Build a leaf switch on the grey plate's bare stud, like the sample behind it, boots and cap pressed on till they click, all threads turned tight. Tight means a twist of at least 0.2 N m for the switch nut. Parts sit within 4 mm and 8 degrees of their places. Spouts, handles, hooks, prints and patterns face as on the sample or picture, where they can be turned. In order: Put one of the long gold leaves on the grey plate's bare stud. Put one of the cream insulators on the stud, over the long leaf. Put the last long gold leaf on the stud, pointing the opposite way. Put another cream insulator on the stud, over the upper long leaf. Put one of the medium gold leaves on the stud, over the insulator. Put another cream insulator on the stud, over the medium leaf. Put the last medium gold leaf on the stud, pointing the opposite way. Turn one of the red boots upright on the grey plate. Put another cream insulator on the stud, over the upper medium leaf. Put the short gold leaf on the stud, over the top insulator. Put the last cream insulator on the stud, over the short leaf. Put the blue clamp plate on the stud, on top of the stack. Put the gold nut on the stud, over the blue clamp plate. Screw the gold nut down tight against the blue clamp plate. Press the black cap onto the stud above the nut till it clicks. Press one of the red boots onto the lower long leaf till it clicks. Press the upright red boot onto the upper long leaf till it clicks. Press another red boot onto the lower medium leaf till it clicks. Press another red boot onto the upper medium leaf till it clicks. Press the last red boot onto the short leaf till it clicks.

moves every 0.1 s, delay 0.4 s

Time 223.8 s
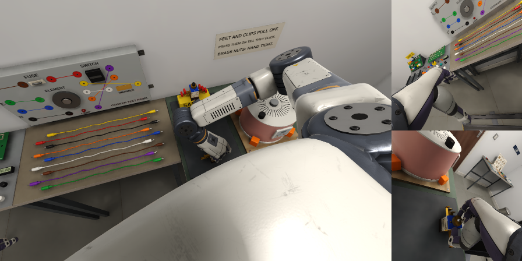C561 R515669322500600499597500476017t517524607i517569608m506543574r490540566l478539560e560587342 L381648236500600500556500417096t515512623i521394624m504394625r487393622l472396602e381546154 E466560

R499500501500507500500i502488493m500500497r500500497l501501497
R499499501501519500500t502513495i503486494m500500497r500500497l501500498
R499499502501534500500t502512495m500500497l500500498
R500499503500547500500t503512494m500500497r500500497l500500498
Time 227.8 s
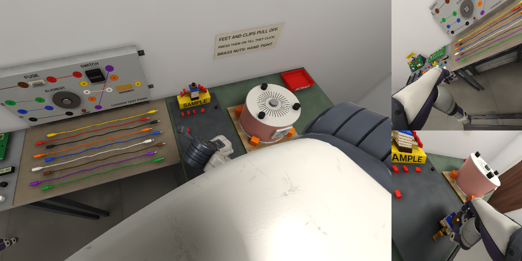C561 R517670321500600500575500566008t517532606i518564607m506545562r490543556l478542551e566630257 L381649236500600500556500417096t515512623i521394624m504394625r487393622l472396602e380546154 E466560

hold
hold
R500500500
hold
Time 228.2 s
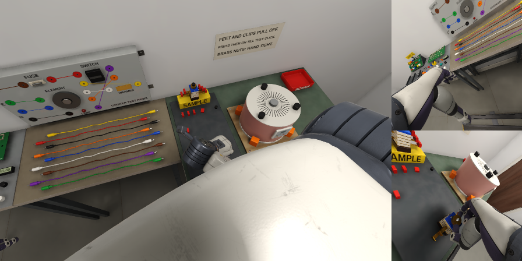C561 R517670321500600500575500566008t517532605i518564607m506545562r490543556l478542551e566630257 L381649236500600500556500417096t515512623i521394624m504394625r487393622l472396602e380546154 E466560

Rt503515493i502486495
hold
R500500500
hold
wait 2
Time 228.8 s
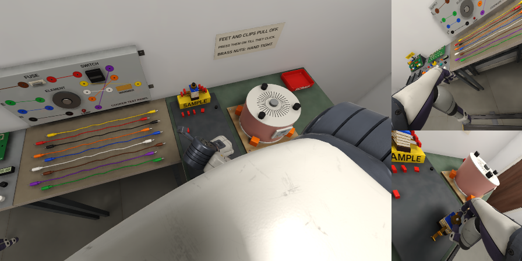C561 R517670321500600500575500566007t518532606i518564607m506545562r490543556l478542551e567630257 L381649236500600500556500417096t515512623i521394624m504394625r487393622l472396602e381546154 E466560

hold
Rt501508496i501492497
Rt500501500i500499500
Rt500498500i500502500
Rt500496501i500504500
Rt500494500i500505499m500499502r500499502l500499501
Rt499493500i499505499m500499507r500498504l500498504
Rt499496500i499502500m500498507r500497505l501497504
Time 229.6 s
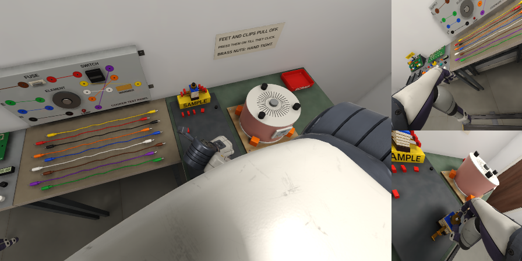C561 R518670320500600500575500566008t518532606i517564608m506545562r490543556l478542551e567630257 L381649236500600500556500417096t515512623i521394624m504394625r487393622l472396602e381546154 E466560

Rm500499507r500499506l501499505
R499500501500494500500m500500505
R497499502500483500500m500500504r500501503l501500503
R497499503500469500500r500500502l500500502
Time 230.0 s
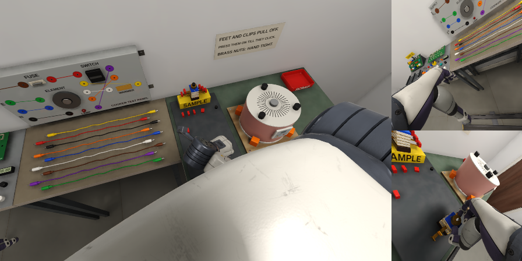C561 R517670320500600500575500566017t517525606i517570607m506544567r490542559l478540553e567630257 L381649236500600500556500417096t515512623i521394624m504394625r487393622l472396602e381546154 E466560

R499499504501456500500m500500501r500500502l500500502e557475524
R501500502500449500500e568463536
R501500502500445500500r500499501
R500500502500445501500r500499501
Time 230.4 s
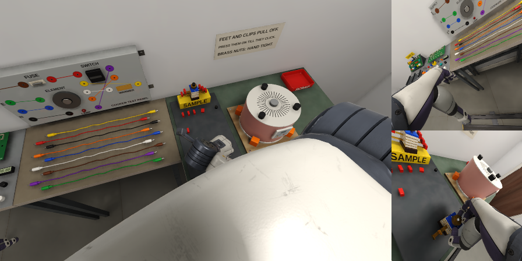C561 R517670321500600500563500578018t517524606i517570608m506543573r490541564l479539558e575627260 L381649236500600500556500417096t515512623i521394624m504394625r487393622l472396602e381546154 E466560

R499499502500446501500e547440561
R499499502500446500500
R498499502499445500500
R499500502499449500500
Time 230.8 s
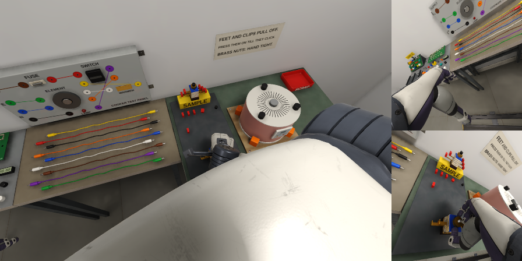C561 R516670323501600501492499600018t517524606i517570608m506543574r490541566l478539559e601609278 L381649236500600500556500417096t515512623i521394624m504394625r487393622l472396602e380546154 E466560

R500499502500459501500
R500499501500466501500
R499499501499469500500
R499499502499472500500
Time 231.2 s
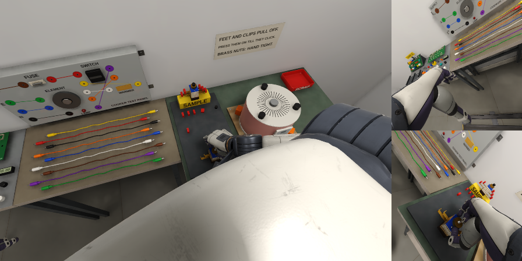C561 R516670323501600501422500563018t517524606i517570608m506543574r490540566l478539559e610585304 L381649235500600500556500417096t515512623i521394624m504394625r487393622l472396602e381546154 E466560

R499500502500474500500
R500500501500476500500
R500500501500477500500
R499500500500475500500
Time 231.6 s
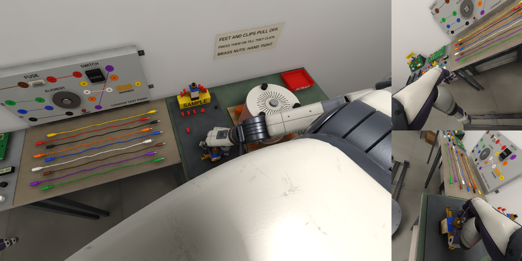C561 R516669323500600501402500517018t517524606i517570608m506543574r490540566l478539559e607574318 L381649236500600500556500417096t515512623i521394624m504394625r487393622l472396602e381546154 E466560

R498500499500471500500
R498499499500469500500
R498499499499467500500e486510510
R498500499499459500500
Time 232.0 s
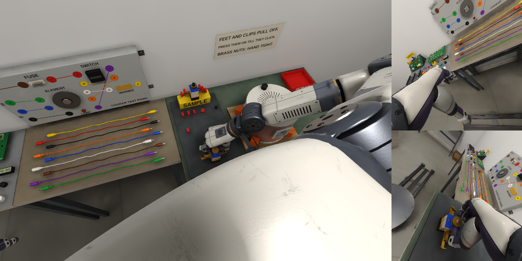C561 R516670324500600501402501482018t517524606i517570608m506543574r490540566l478539559e602571324 L381649236500600500556500417096t515512623i521394624m504394625r487393622l472396602e381546154 E466560

R498500498500450500500
R499500498500446500500
R499500499500445499500e463518519
R500500499500445499500
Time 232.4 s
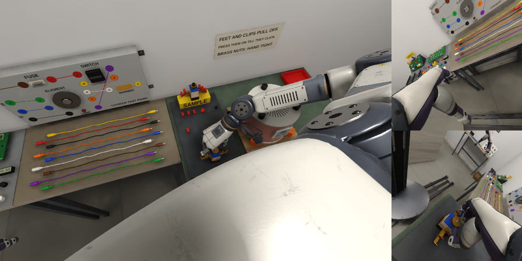C561 R515669323500600501421500439018t517524606i517570608m506543574r490540566l478539559e596576328 L381649236500600500556500417096t515512623i521394624m504394625r487393622l472396602e381546154 E466560

R500500499501445499500
R501501498501445499500
R501501499501445499500e462506514
R501501499501446499500
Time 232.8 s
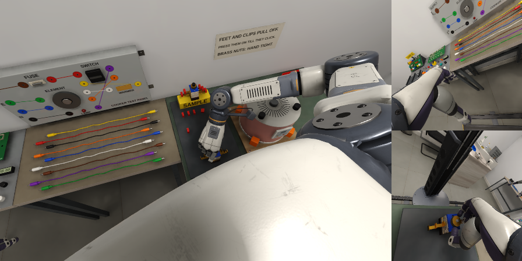C561 R514669322499600500488500401018t517524606i517570608m506543574r490540566l478539559e582584335 L381649236500600500556500417096t515512623i521394624m504394625r487393622l472396602e381546154 E466560

R501500500501446499500e469500511
R501500500501455499500
R500500500501465500500
R500501499500480500500
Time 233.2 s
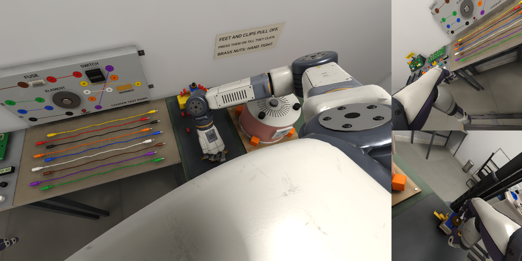C561 R515669322499600500564500424018t517524606i517570608m506543574r490540566l478539559e567587341 L381649236500600500556500417096t515512623i521394624m504394625r487393622l472396602e381546154 E466560

hold
hold
hold
R500500500t501511500i502489500
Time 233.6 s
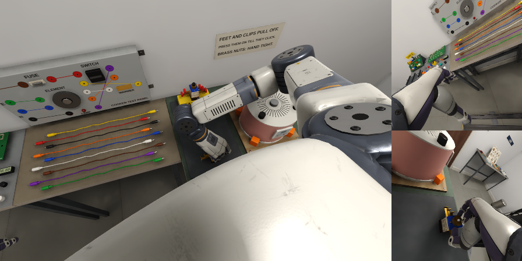C561 R515669322500600500597501474018t517524606i517570608m506543574r490540566l478539559e560587343 L381649236500600500556500417096t515512623i521394624m504394625r487393622l472396602e381546154 E466560

Rt500504499i500496499
Rt500507497i501493496m500500498r500500497l501500498
Rt501509495i502489493m500500497
R499500501500505500500t501512495i502488493m500500497r500500497l501500497
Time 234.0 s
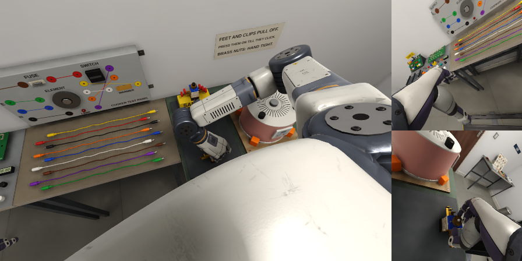C561 R515669322500600500597500476015t517526607i517568608m506543574r490540566l478539559e560587343 L381649236500600500556500417096t515512623i521394624m504394625r487393622l472396602e381546154 E466560

R499499501500518500500t502512495i503486493m500500497r500500497
R499500501500534500500t503513494i503485493m500500497r500500497l500500498
R499500501500548500500m500500497r500500497l500500498
R500500502500556500500t502513494m500500497r500500497l500501498
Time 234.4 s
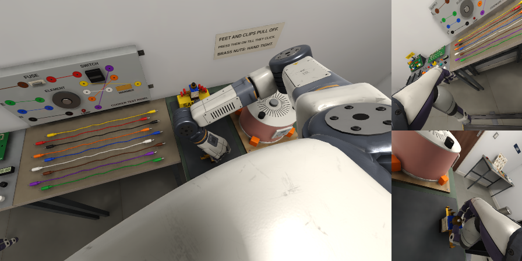C561 R515669322500600500596500473009t517530605i517566607m506543571r490540563l479539557e560587343 L381648236500600500556500417096t515512623i521394624m504394625r487393622l472396602e381546154 E466560

R501500502500559500500m500500497l500501498e535491490
R501500502500560500500m500500497r500501497l500501498
R501500502500560501500
R502500501500560501500m500501498l500501498
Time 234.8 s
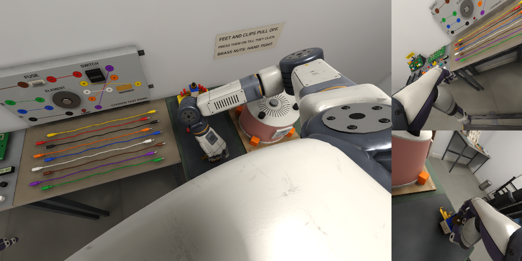C561 R515669322500600501561500421009t517531606i518566608m506543567r490540560l479540554e569587340 L381649236500600500556500417096t515512623i521394624m504394625r487393622l472396602e381546154 E466560

R502500501500559500500
R502500500500559500500r500501499e538476482
R503500500500559501500
R503500500500553501500
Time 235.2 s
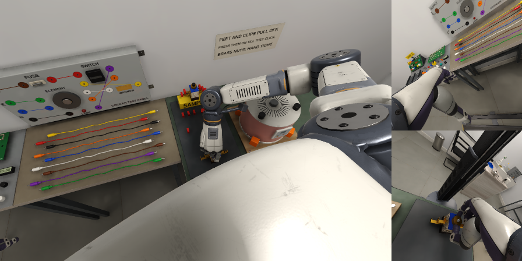C561 R515670323500600501478501402009t517531606i518565608m506544564r490541557l478541552e586582334 L381649236500600500556500417096t515512623i521394624m504394625r487393622l472396602e380546154 E466560

R502500499500538501500t503514494m500501499r499502499
R502500499500527501500
R502500499500523500500
R501500498499523500500
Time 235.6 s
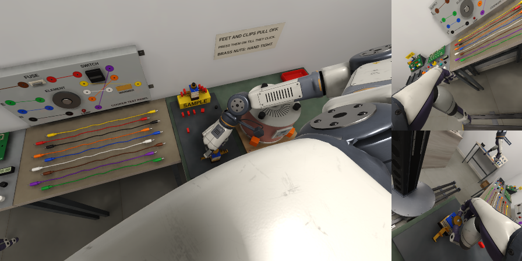C561 R516669323501600501413501451009t517531606i518565608m506544563r490541556l478542551e600572327 L381649236500600500556500417096t515512623i521394624m504394625r487393622l472396602e381546154 E466560

R501500498499523500500e510504487
R501500497500523501500
R501500497500523500500
R500500497500523500500
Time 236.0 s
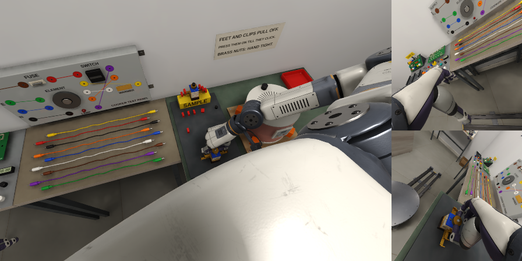C561 R517669323501600500401501487010t517531606i518565608m506545563r490543556l478542551e603569324 L381649235500600500556500417096t515512623i521394624m504394625r487393622l472396602e381546154 E466560

R500500497500524500500
R500501496500528500500
R499501496500539500500e508534463
R499500496500551501500e504549449
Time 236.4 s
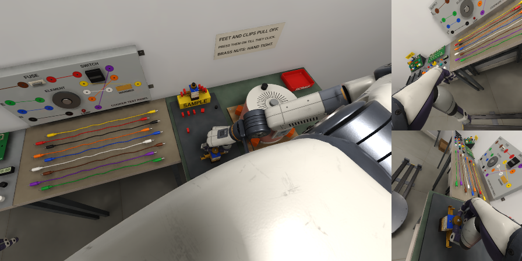C561 R517669323501600500402501521010t516531606i518565608m506545563r490543556l478542551e607573317 L381649235500600500556500417096t515512623i521394624m504394625r487393622l472396602e381546154 E466560

R499500496500558501500
R498500497501559500500
R498500497500559500500e461570434
R497500498500560500500
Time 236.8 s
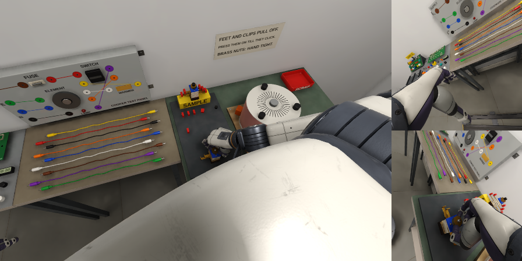C561 R517669322500600500429500570010t516531606i518565608m506545563r490543556l478542551e610586302 L381649235500600500556500417096t515512623i521394624m504394625r487393622l472396602e380546154 E466560

R497500498500560499500e433559448
R497500498499557499500t505514493i502486493
R496500499499547500500
R496500499500535500500e445522473
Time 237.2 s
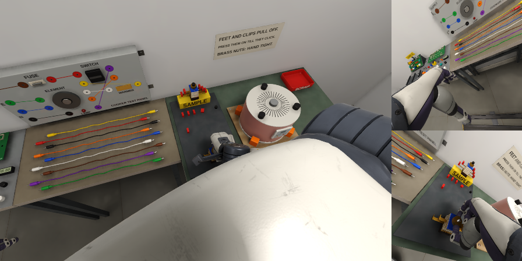C561 R517669322499600501519499598010t516530606i518565608m506545563r490543556l478542551e596614275 L381648236500600500556500417096t515512623i521394624m504394625r487393622l472396602e380546154 E466560

R497500499500519500500e465511481
hold
hold
hold
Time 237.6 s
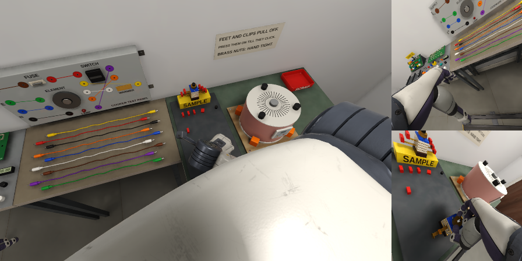C561 R516669322500600501572499569010t516531606i518565608m506545563r490543556l478542551e570629261 L381649236500600500556500417096t515512623i521394624m504394625r487393622l472396602e381546154 E466560

Rt502507497i500493497
Rt500499500i500500501
Rt500497500i500502500
Rt499495502i500504500
R499500498499500500500t500496500
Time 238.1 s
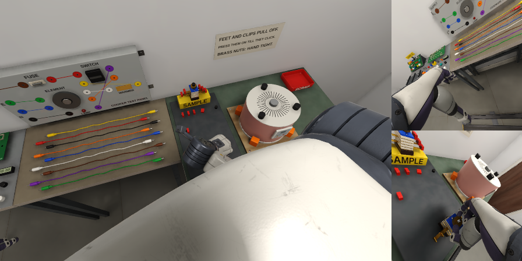C561 R516669322500600501574499567010t516531606i518565608m506545563r490543556l478542551e567630259 L381649236500600500556500417096t515512623i521394624m504394625r487393622l472396602e380546154 E466560

Ri500502500
R500500500t500499499
hold
R500500500500492500500
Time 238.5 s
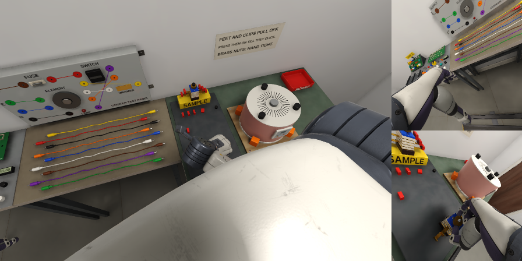C561 R516669321500600501574500567016t516526607i518569608m506545563r490543556l478542551e567630259 L381649236500600500556500417096t515512623i521394624m504394625r487393622l472396602e381546154 E466560

R500500500500480500500t500499500m500499504r500498504l500499503
R501500501500466500500i499500499m500499505l500499504
R501501501500455500500m500499505r500499504l501499504e560472526
R501500501499448501500r500500502l500500502
R501500501499445501500m500499504r500499503l500500502
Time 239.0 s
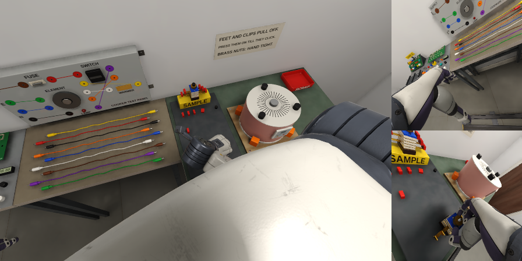C561 R516669321500600500568500573017t516526606i518570609m506545563r490543556l478542551e572629260 L381649236500600500556500417096t515512623i521394624m504394625r487393622l472396602e381546154 E466560

R500500500500445501500t501500500m500500505r500498503e556443555
R499500500500446501500r500499503l501500502
R499500500499445501500m500500503
R499500501499445501500r500500502
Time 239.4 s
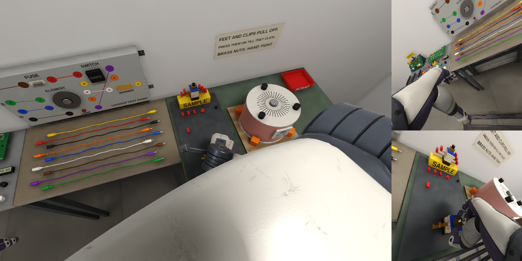C561 R516670322500600500507501600017t516525606i517570608m506544568r490541561l478540555e597613274 L381649236500600500556500417096t515512623i521394624m504394625r487393622l472396602e380546154 E466560

R500500501499452501500r500500502l500500501
R500500501499460501500
R500500500500466501500m500500501l500499501
R500499501500470501500
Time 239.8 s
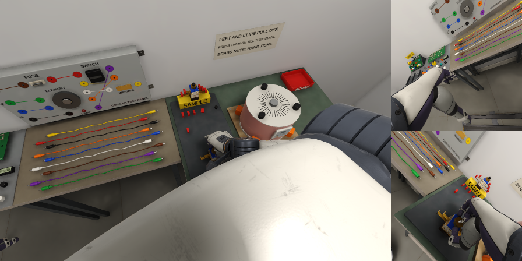C561 R516670322500600499426501567017t517525606i517570608m506543573r490540564l478540557e610588300 L381649236500600500556500417096t515512623i521394624m504394625r487393622l472396602e380546154 E466560

R500499501500473500500
R500500502500476500500l501499501
R500500501500476500500
R500500501500476500500
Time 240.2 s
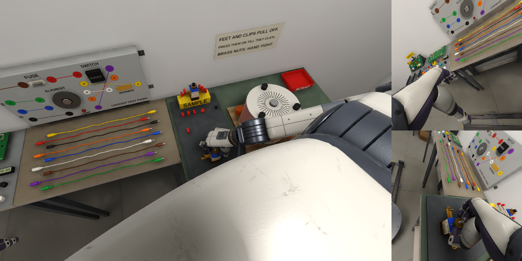C561 R516670322500600499403500524017t517525606i517570608m506543574r490540566l478540559e607575316 L381649236500600500556500417096t515512623i521394624m504394625r487393622l472396602e381546154 E466560

R499500499499474500500
R498500498499470501500
R498500499500466501500
R498500499500466501500
